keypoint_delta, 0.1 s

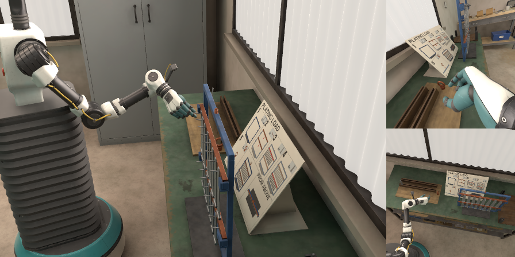R -22 750 1460, 75 66 6, 8 -1 -100, 17, tips 15 25 124, 15 69 126, 6 44 74, -10 40 66, -21 39 59. Base. Camera 1681, -2 49 87, 100 3 0

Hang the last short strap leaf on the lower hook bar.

R499500500500499504501499495t500500500i500500500m500500500r500500500l500500500 B531556501
